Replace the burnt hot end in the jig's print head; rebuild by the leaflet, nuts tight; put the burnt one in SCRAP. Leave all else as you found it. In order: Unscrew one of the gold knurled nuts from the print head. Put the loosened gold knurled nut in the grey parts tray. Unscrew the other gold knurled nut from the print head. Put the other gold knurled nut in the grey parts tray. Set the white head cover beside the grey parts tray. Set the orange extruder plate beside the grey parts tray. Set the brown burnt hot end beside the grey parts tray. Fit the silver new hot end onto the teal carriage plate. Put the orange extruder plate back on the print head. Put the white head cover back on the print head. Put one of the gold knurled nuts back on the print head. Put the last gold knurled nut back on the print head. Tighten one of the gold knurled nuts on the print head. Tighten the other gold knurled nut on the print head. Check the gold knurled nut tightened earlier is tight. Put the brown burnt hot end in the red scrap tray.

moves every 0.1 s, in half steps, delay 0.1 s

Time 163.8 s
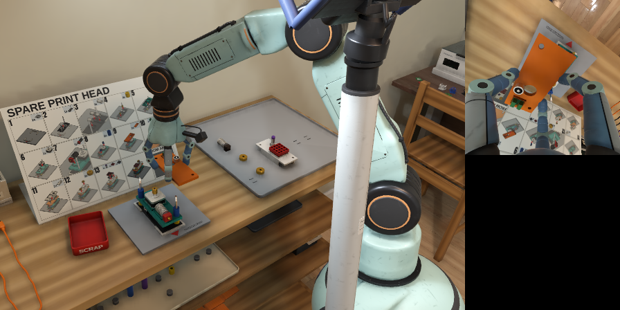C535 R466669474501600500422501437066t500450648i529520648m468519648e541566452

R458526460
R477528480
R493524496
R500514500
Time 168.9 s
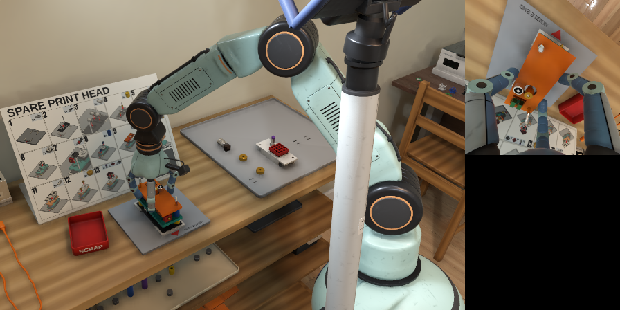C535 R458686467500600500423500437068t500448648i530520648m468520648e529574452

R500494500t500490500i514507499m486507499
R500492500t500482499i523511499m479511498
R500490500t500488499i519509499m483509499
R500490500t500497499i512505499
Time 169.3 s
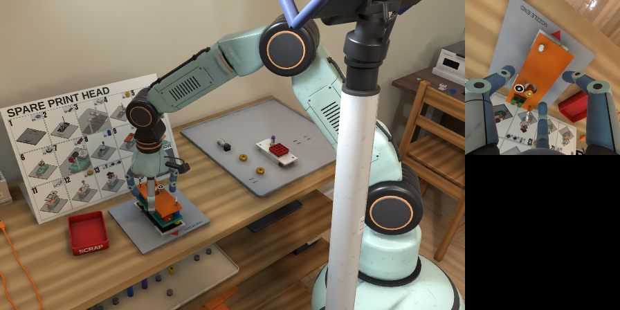C535 R458684467500600500423500437091t500438648i541526648m457525648e530574452

R500494500t500506499i504501499m497502499
R500498500t500506500
hold
Rt500502500
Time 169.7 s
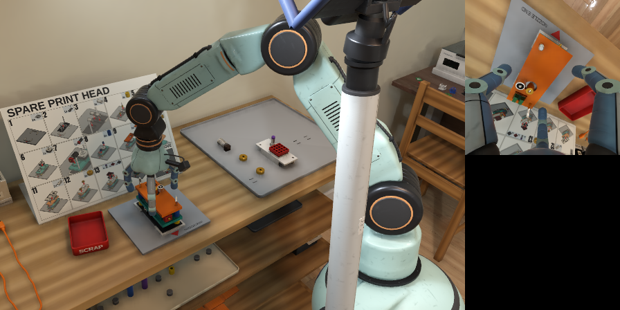C535 R458683467500600500423500437106t500439647i552531646m447531646e530573451

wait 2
R500490500
R500476500
R503454500
R507438504
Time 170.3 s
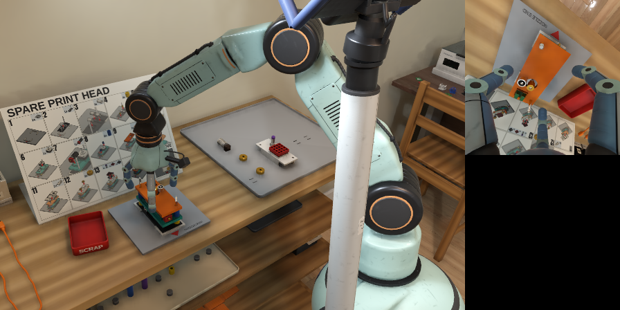C535 R458679467500600500423500437105t500440647i552531646m447531646e531573451

R531448528
R558470553
R572488564
R577496570
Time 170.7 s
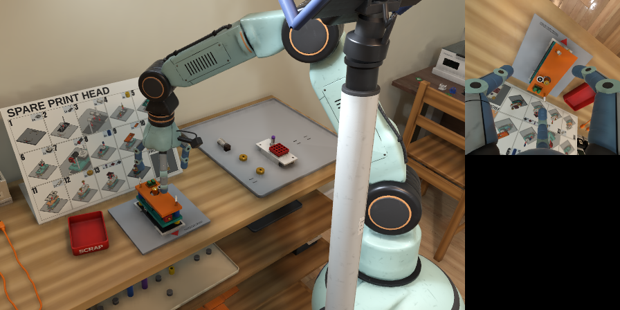C535 R467670475499600500423500437105t500440647i552531646m447531646e539567452

R576498568
R576500568
R577500570
R576500568
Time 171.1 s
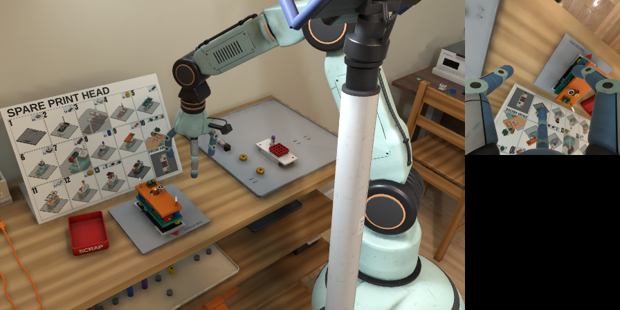C535 R484670490499600500423499437105t500440647i552531646m447531646e549563455

R577500570
R577500570
R576500568
R576500568
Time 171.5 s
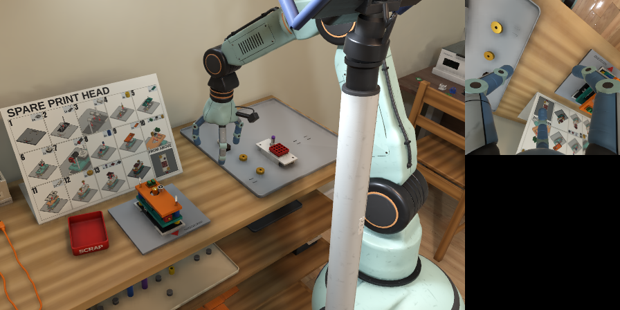C535 R500670506499600500423499437105t500440647i552531646m447531646e557560458

R576500568501502499500
R576500568
R575500567
R575500567
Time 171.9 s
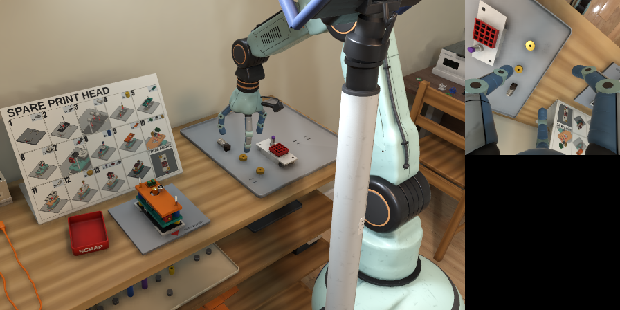C535 R517670521499600500422499437105t500440647i552531646m447531646e562560462

R576500568
R576506568
R566524561
R558542553
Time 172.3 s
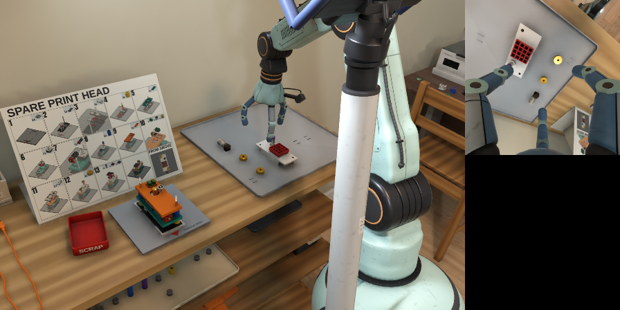C535 R534671536499600500422499437105t500440647i552531646m447531646e565562468

R538558536
R518564518
R507550507
R501530501
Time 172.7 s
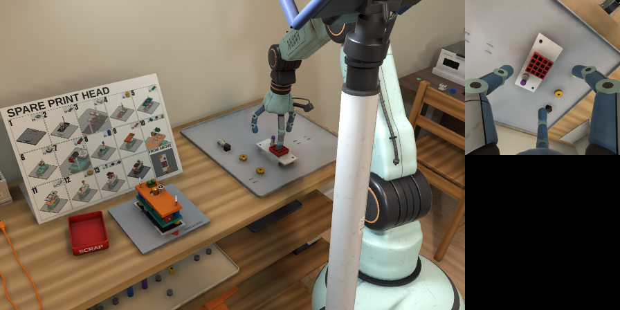C535 R541683543500600500422500437105t500440647i552531646m447531646e565567477

R501514499
R499506499500500500500
hold
R500500500
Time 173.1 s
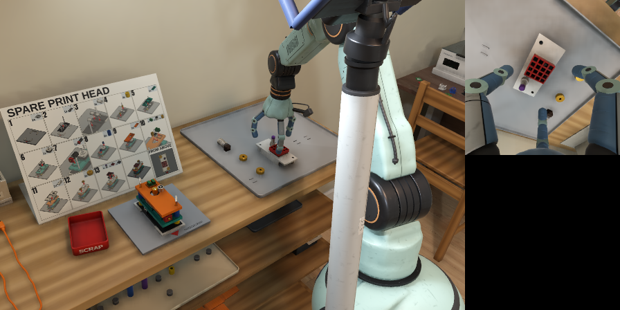C535 R541686543500600500422500437105t500440647i552531646m447531646e564569479

hold
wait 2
R500508500
R500518500
R500532500
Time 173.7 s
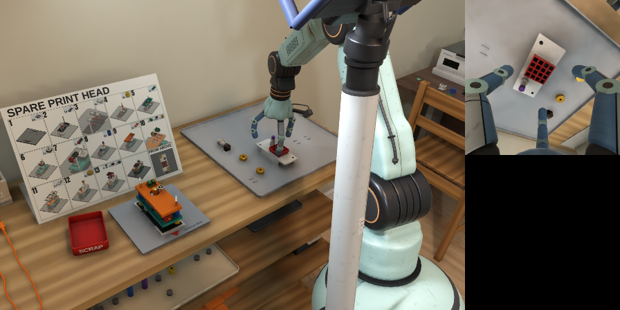C535 R541687543500600500422500437105t500440647i552531646m447531646e564569480

R500544500
R500544500
R500536500
R500526500
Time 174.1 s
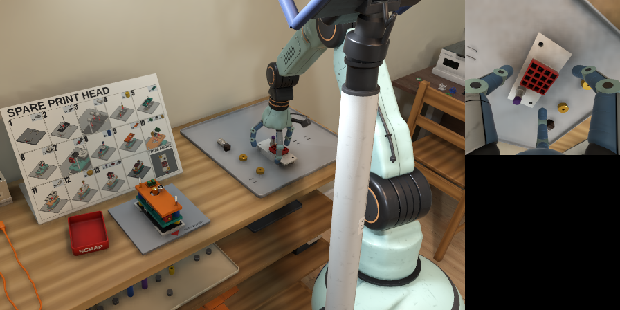C535 R541696543500600500422500437105t500440647i552531646m447531646e563572484

R500518500
R500510500
hold
hold
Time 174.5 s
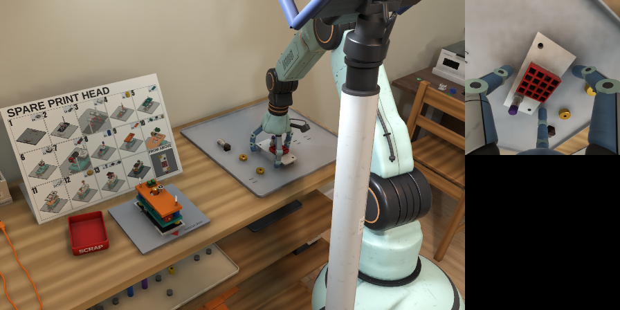C535 R541699543500600500422500437105t500440647i552531646m447531646e562574486

Rt500508500i492495500m508495500
hold
Rt500507500i492495500m508495500
Rt500505500i493495500m508496500
Ri493496500m507496500
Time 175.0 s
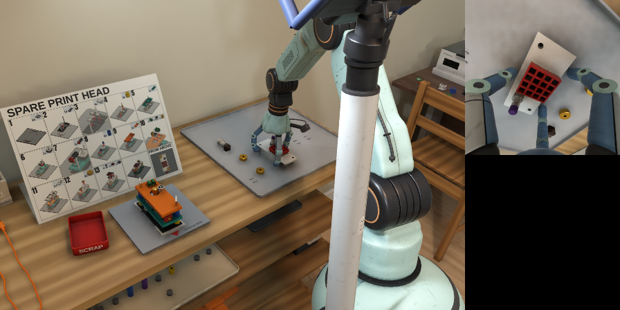C535 R541699543500600500422500437088t500447647i545526646m455526646e562574486

Rt500502500i494496500m506496500
Ri494497500m506497500
hold
Ri495497500
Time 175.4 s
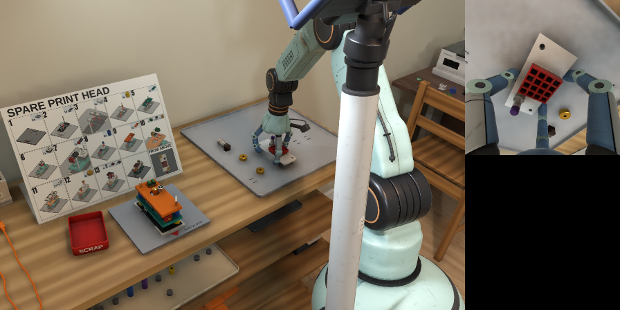C535 R541699543500600500422500437076t500449647i538522647m462522646e562574486

Rt500500499i495496500m502498500
Rt500501499i495496500m502497500
Rm501498500
Rt500503499i495496500m505497500
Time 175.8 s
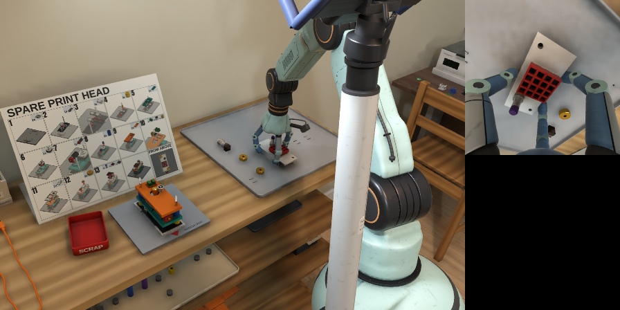C535 R541699543500600500422500437071t500448646i533519647m464521647e562574486

Ri495495499m505497500
Rt500505500i495495499
Rt500506501i495494499m505496500
Rt500506502m505496500
Rm505495500
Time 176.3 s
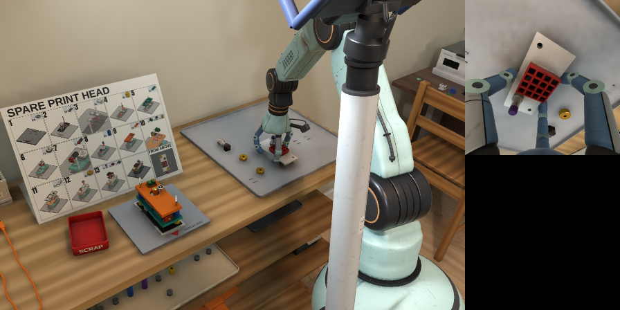C535 R541699543500600500422500437067t500448646i531518647m468519647e562574486

hold
hold
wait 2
R500496500
R500492500
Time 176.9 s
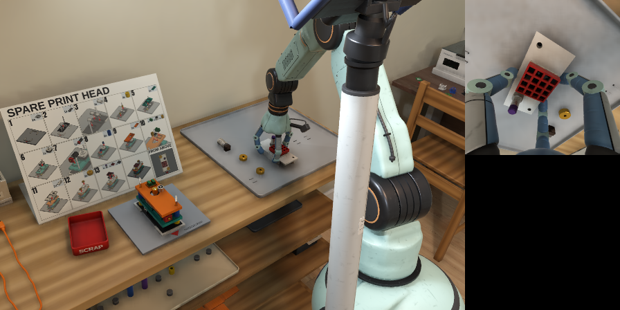C535 R541699543500600500422500437065t500448648i530518647m470518648e562574486

R500482500
R500474500
R500474500
R500480500
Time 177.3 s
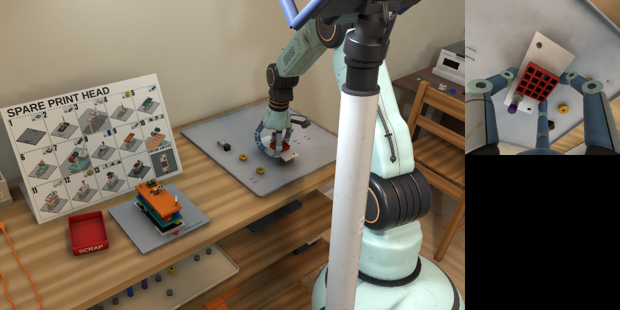C535 R541695543500600500422500437065t500448648i530517647m470518648e562573484

R500488500
hold
hold
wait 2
R500490500
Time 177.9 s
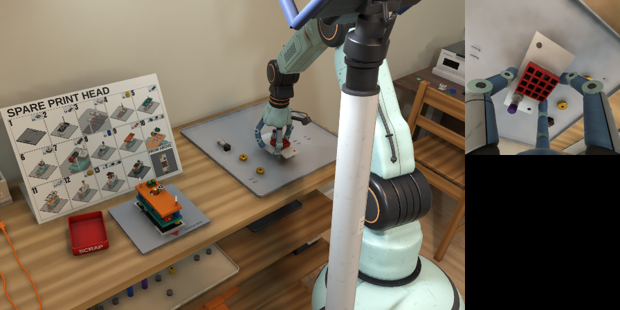C535 R541693543500600500422500437065t500448648i530517647m470518648e563571483

R500476500
R500454500
R497436497
R489418489
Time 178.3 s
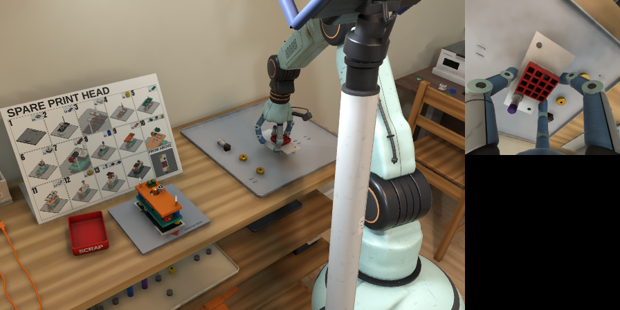C535 R541688543500600500422500437065t500448648i530517647m470518648e564569480

R475414477
R453434459
R437460445
R428480436
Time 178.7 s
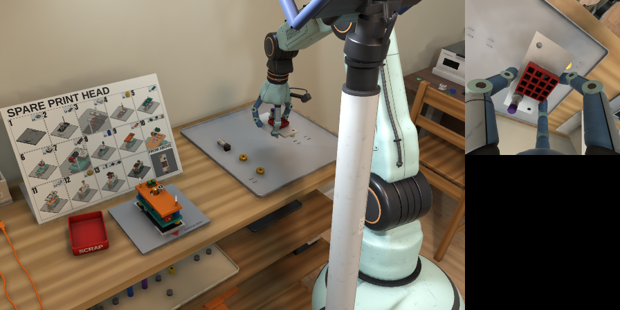C535 R537672539500600501422500437065t500447648i530517647m470518648e565563470

R424494432
R423500430
R422500433
R422500433499502501500
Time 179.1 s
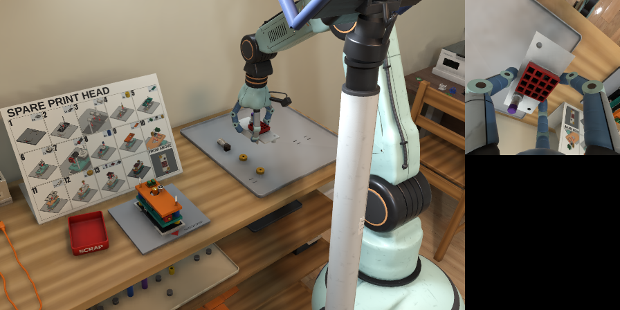C535 R519668523500600501422501437065t500448648i530517647m470518648e563560463

R425500433
R424500432
R424500432
R424500432
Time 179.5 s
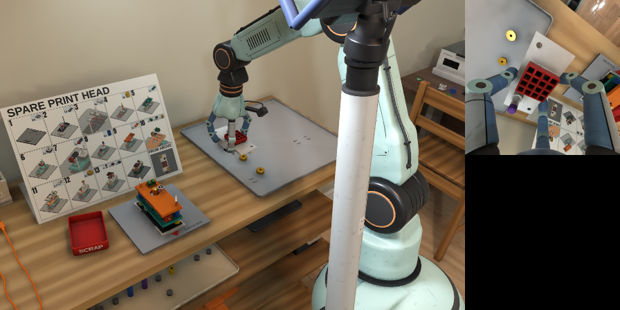C535 R502668508500600500421500438065t500447648i530517647m470518648e558560458

R422500433
R422500433
R424500432
R424500432
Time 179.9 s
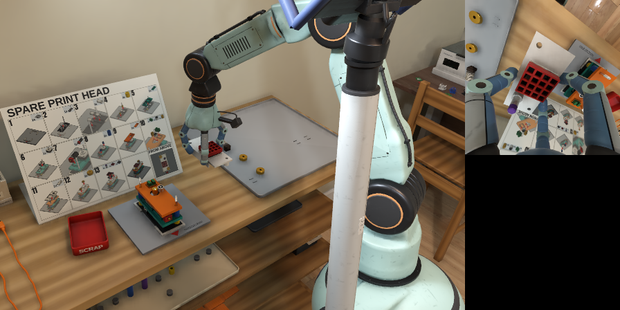C535 R486668492500600500421500438065t500448648i530517647m470518648e551562456

R423500430
R425500433
R427500435
R435506443500502500500
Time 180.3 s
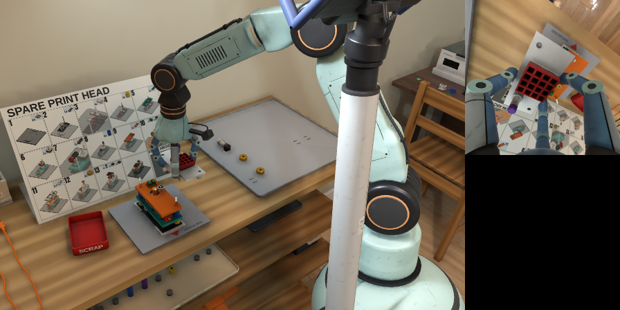C535 R469668477500600500422500438065t500447648i530517647m470518648e542565453

R448510453
R468516473
R487518490
R497512497
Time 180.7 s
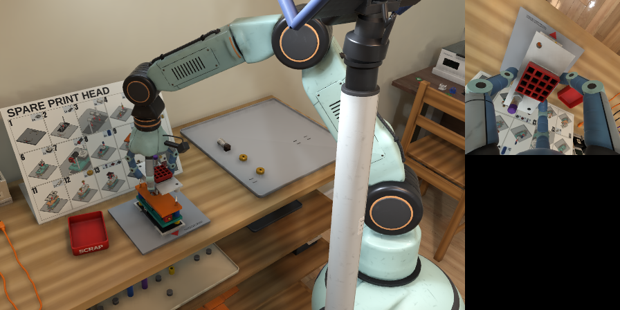C535 R458670467501600501421501439065t500448648i530517647m470518648e534570450

hold
hold
R501500501
hold
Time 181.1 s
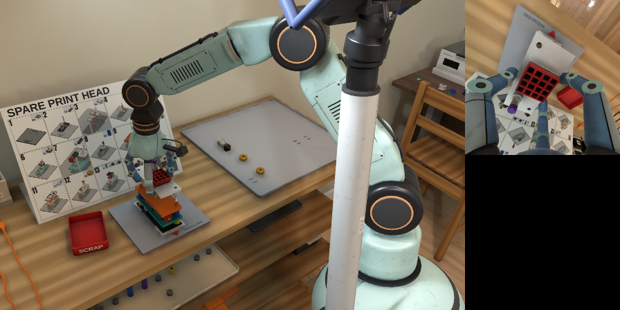C535 R458672466500600500421500439065t500448648i530517647m470518648e534570450

hold
hold
R500504500
R501508499
R501512499
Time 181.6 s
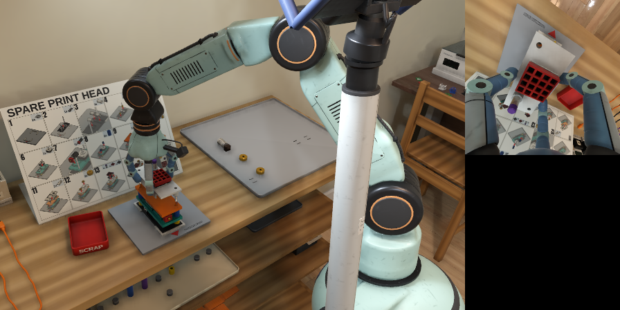C535 R458673466500600500421500439065t500448648i530517647m470518648e534570450

R500512500
R500512500
R500512500
hold
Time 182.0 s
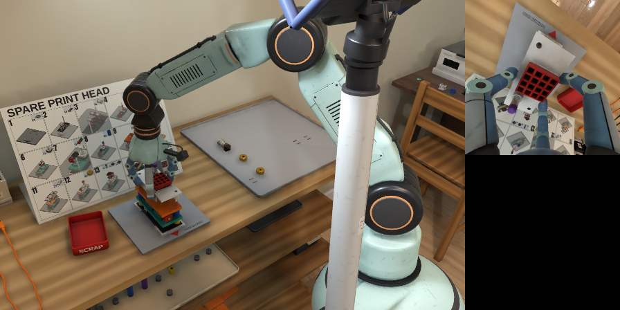C535 R458676466500600500421500439065t500447648i529517647m471518648e533571450

hold
R500500500
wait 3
R500502500500498500500
R500506500
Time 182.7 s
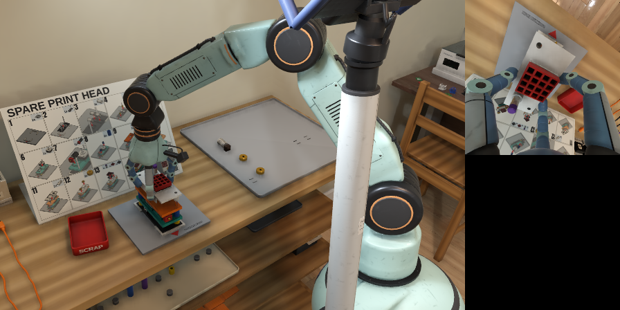C535 R458676466500600500421500439065t500447648i529517647m471518648e532571451

R499506501
hold
R497500500
R499500499
R500500497
